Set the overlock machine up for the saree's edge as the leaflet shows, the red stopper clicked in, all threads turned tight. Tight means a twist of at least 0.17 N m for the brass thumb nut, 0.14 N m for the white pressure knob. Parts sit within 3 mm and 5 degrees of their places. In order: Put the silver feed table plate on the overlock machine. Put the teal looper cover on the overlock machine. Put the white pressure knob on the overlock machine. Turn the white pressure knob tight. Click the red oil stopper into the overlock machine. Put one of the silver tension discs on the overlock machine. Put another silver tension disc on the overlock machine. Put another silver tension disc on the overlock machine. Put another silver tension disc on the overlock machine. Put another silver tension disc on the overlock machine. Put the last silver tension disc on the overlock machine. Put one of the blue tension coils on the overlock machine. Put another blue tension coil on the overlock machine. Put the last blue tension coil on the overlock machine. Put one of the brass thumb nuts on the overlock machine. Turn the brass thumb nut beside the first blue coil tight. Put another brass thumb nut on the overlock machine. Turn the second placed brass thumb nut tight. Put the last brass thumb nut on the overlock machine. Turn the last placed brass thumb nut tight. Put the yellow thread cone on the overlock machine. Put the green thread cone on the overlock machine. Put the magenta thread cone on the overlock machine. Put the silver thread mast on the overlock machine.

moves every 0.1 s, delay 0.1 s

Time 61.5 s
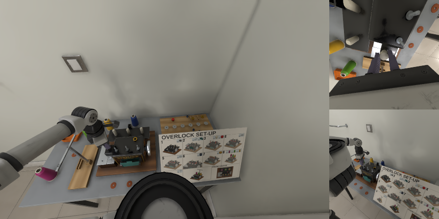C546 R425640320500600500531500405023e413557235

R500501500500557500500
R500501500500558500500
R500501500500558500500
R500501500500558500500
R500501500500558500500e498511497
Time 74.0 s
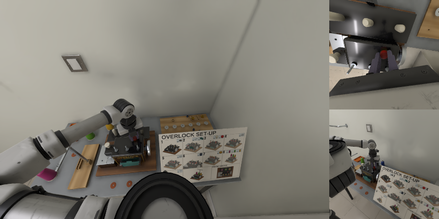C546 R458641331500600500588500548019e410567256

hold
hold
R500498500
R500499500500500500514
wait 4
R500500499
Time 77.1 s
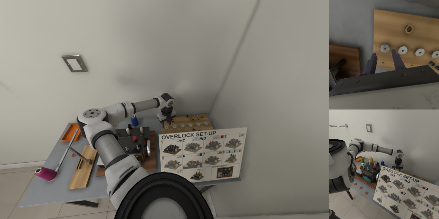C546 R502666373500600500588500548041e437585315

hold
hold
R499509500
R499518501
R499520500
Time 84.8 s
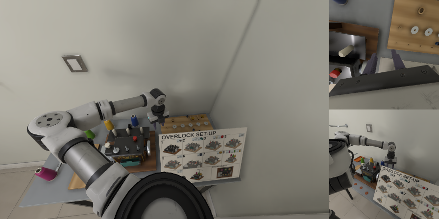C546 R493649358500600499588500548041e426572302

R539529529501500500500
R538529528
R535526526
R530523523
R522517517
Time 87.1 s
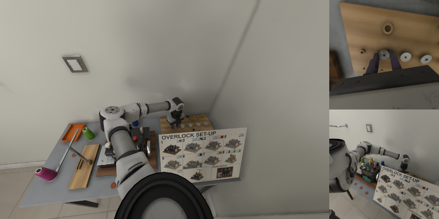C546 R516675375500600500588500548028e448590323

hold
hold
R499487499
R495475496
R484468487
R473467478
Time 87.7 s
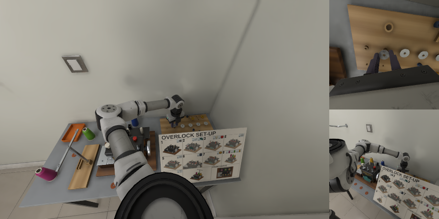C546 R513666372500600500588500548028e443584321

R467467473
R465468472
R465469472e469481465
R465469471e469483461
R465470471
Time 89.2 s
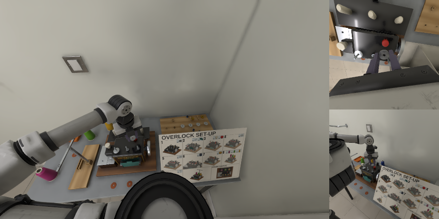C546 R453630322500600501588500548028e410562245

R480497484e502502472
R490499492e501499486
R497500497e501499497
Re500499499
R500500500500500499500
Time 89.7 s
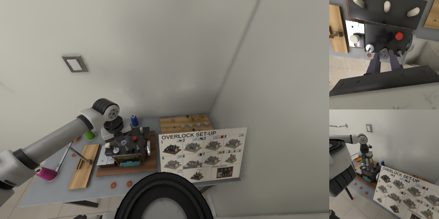C546 R449629318500600500588500548028e411562237

hold
hold
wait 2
R500500501
hold
hold
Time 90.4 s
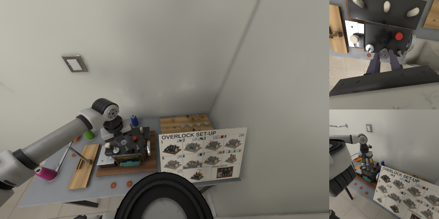C546 R449629319500600500588499548028e411562237

hold
R503506496
R505512492
R505514492
R502514496
R501517499
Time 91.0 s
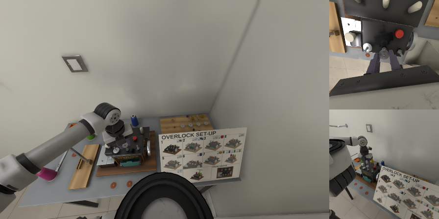C546 R451634316500600500588499548028e411565236

R500520500
R500518500
R500513500
R500506500
R500502500
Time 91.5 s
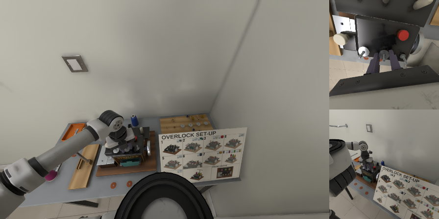C546 R451642316500600500588499548028e410568237

hold
hold
R500500500500500500513
hold
hold
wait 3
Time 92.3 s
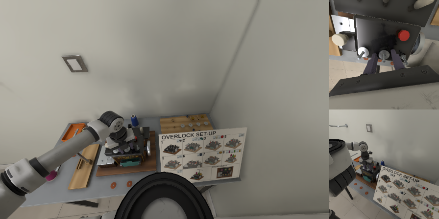C546 R451642316500600500588499548041e410568237

hold
hold
R501488500
R503476502
R513470510
R525471519
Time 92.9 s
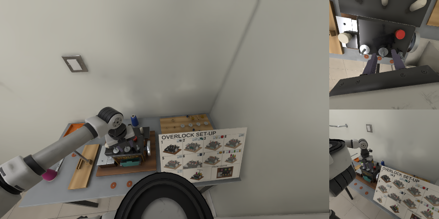C546 R453634318500600501588499548041e411564239

R535481526
R540493530
R542499532
R542501532
R542504531500500500500
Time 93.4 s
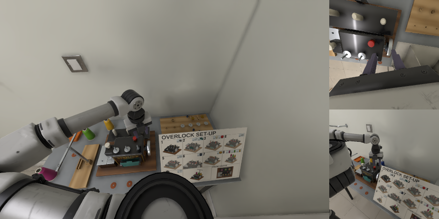C546 R473629334500600500588500548041e413560268

R542509530
R540517529
R538524528
R536527527
R536527526
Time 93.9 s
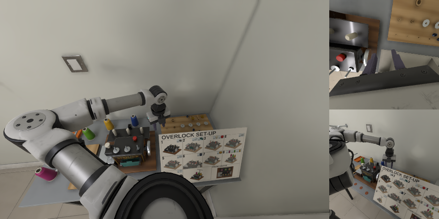C546 R496640351500600500588500548041e423565297

R537527527
R537527527501500501500
R537527527
R537527527
R536527527
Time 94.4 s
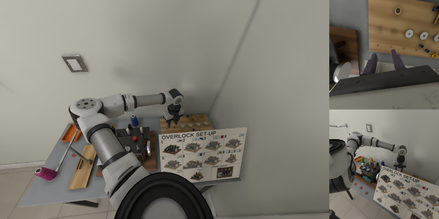C546 R516655366499600500588501548041e440574318

R535527527
R532524524
R527520521
R519514515
R512509510
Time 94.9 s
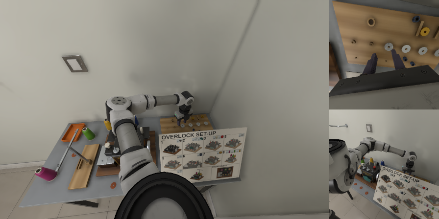C546 R530665376500600499588501548041e457583330

R506504505
hold
hold
hold
hold
R500510500
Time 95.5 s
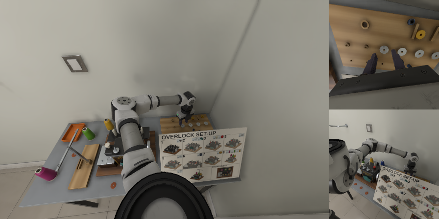C546 R531666377500600500588500548041e459584330

R500520500
R500522500
R499516500
R500508500
R500503500
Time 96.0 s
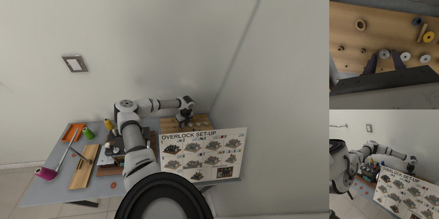C546 R531674377500600500588500548041e460588331

hold
R500500500500500500460
hold
hold
hold
hold
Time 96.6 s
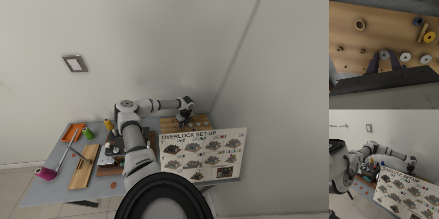C546 R531675377500600500588500548028e460588331

hold
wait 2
R499489499
R496477497
R486469489
R475468479
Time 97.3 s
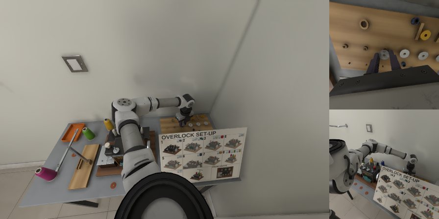C546 R529666375500600500588500548028e456583329

R468469474
R467470473e464482475
R467471473
R467471473
R466470472
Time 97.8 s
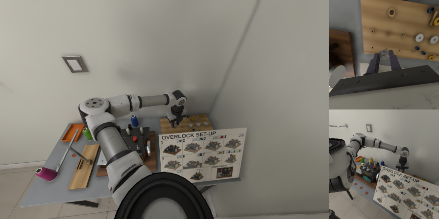C546 R510649359500600501588500548028e437573315

R466470472499500499500
R466470473
R467471473
R466472472
R464475471
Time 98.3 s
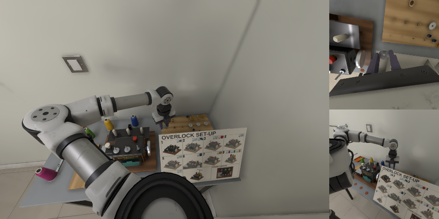C546 R492634344500600501588499548028e422562293

R463482470
R461488469e480497446
R460494468e482502443
R460498468
R465500471
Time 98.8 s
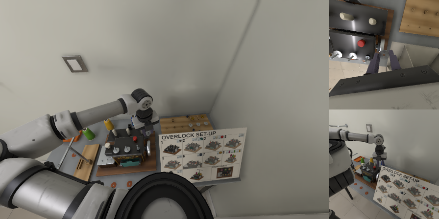C546 R471629327500600501588499548028e412560263

R470500476
R478500483
R486500489
R494500494
R498500498
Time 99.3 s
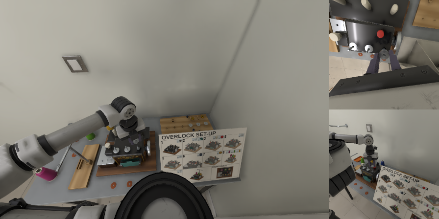C546 R463629320500600500588500548028e411561248

hold
hold
R502506496
R504513492
R504515493
R502514497
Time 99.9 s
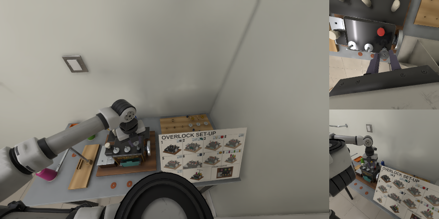C546 R464633318500600500588500548028e410563247

R501517499
R500520500
R500518500
R500513500
hold
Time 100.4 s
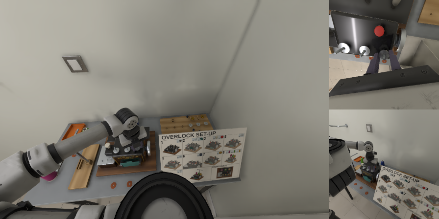C546 R464642318500600500588500548028e410567248

R500502500
hold
hold
R500500500500500500513
hold
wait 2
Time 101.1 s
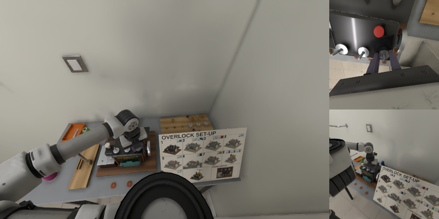C546 R464643318500600500588500548041e409567248

hold
hold
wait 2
R500488500
R501475501
R510469508
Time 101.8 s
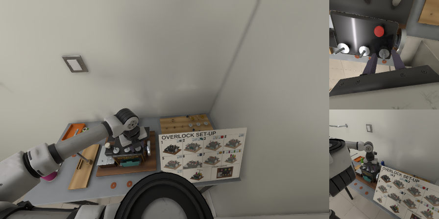C546 R465636318500600500588500548041e410564248

R521471516
R532482524499500500500
R540494529
R544500532
R544501533
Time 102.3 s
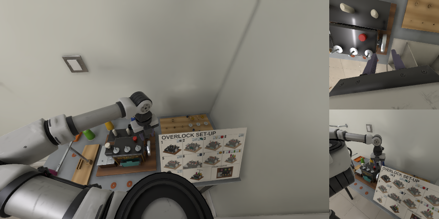C546 R484629332500600499588500548041e414559273

R544504532
R543508531
R542515530
R540521530
R539525528
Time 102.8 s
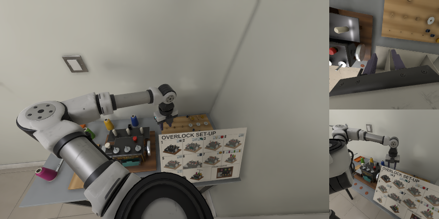C546 R506637349500600499588500548041e428562303

R538527528501500500500
R537528528
R537528528
R537528528
R538528527
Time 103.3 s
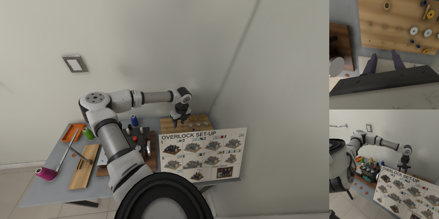C546 R526652364500600499588500548041e447572323

R537528528
R536527527
R533525525
R528521522
R520515516
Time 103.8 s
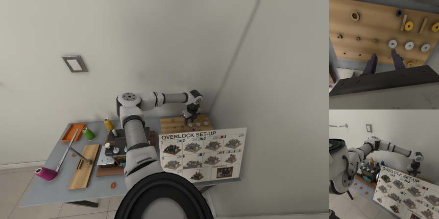C546 R542664376500600499588500548041e467582334

R513510510501500500500
R506504506
hold
hold
hold
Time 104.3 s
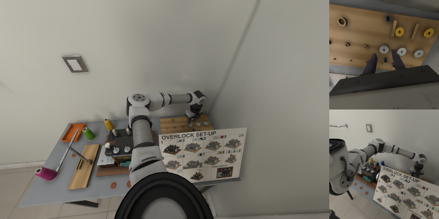C546 R546666379500600500588500548041e472584336

hold
R500511499
R500520499
R500522499
R499516500
R499509500
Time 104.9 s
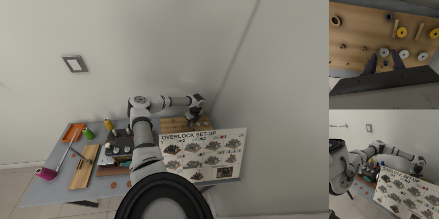C546 R546673379500600499588500548041e472588336

hold
hold
R500500500501500500460
hold
hold
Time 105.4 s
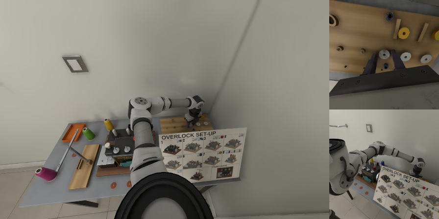C546 R546675379500600500588500548041e472588336

hold
hold
hold
hold
hold
R498487499
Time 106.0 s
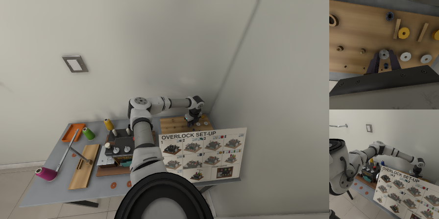C546 R546675379500600500588500548028e472588336

R494475497
R479470489
R465472481499500500500
R457475476
R455476475e453485475
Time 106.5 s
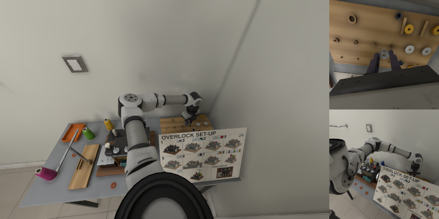C546 R533661372500600501588499548028e457579330

R455476475e455484472
R455475475
R455475475
R455476475499500500500
R455477476
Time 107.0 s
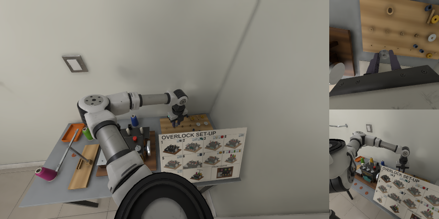C546 R512649360500600501588500548028e435569312

R455477476
R454479475
R453482474
R452486474
R452488474e476495445
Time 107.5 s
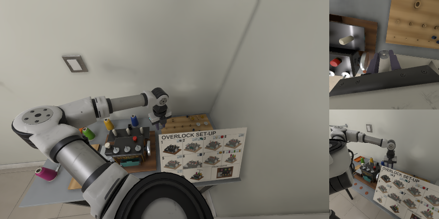C546 R485637345500600501588500548028e418561286

R452489473
R452489473
R452489474
R451489474
R451491474
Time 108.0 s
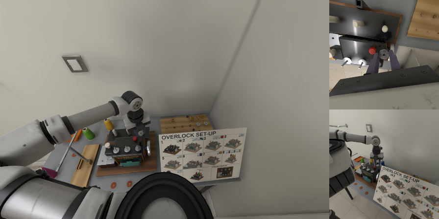C546 R461632332500600501588500548028e411559255

R452493474
R456496476
R462498479
R472499485
R482499490
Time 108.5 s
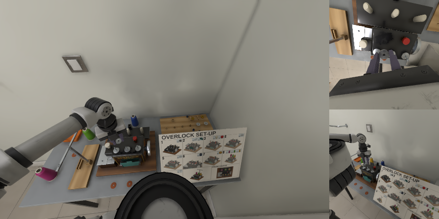C546 R438629318500600500588500548028e413559233

R491500495
hold
hold
hold
R503505496
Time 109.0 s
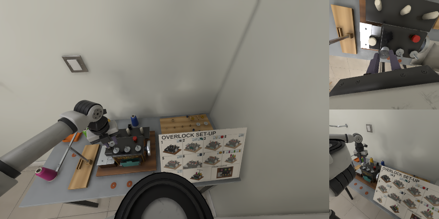C546 R435629317500600500588500548028e413559231

R506511493
R505513494
R502512497
R501515498
R500517499
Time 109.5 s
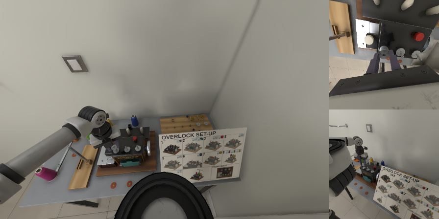C546 R437637314500600500588500548028e413562229

R500515500
R500511500
R500506500
hold
hold
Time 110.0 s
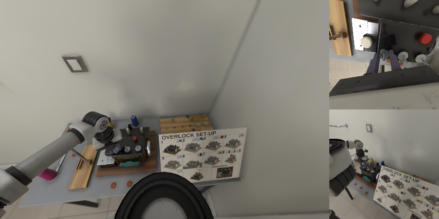C546 R437641314500600500588500548028e412565230

R500500500500500500513
hold
hold
hold
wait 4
R501488501
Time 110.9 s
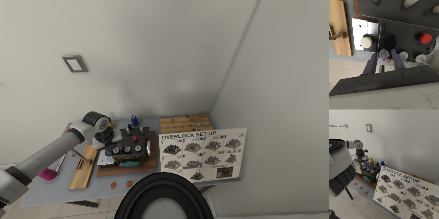C546 R437641314500600500588500548041e412564230

R504476503
R517472509
R531476516
R541485522
R546494524500500499500
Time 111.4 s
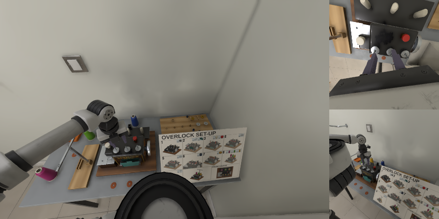C546 R451629322500600500588500548041e412558240

R548499525
R548500525
R548500525
R548500525
R548501525
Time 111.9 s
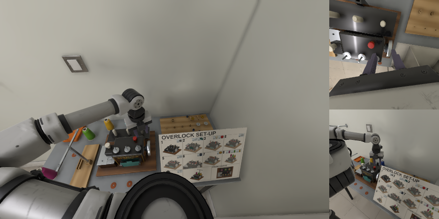C546 R474629334500600500588500548041e414556269

R547503525500500500500
R546510524
R545516523
R544520523
R543521523
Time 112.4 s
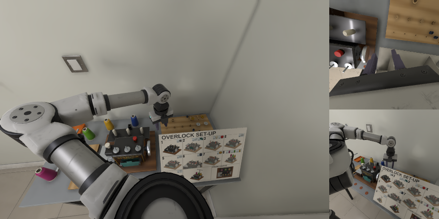C546 R499635348500600500588500548041e426559299

R544521523
R544521523
R544521522
R543521523
R543520523
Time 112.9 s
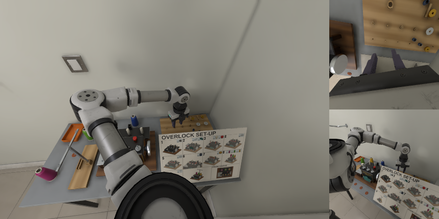C546 R524648361500600499588500548041e444567321

R544521523501500500500
R544521523
R543521523
R543520523
R543520523
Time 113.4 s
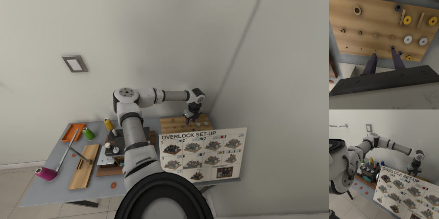C546 R545658373500600499588500548041e468576334

R539519521
R533516518
R523511513
R515506509
R507502505
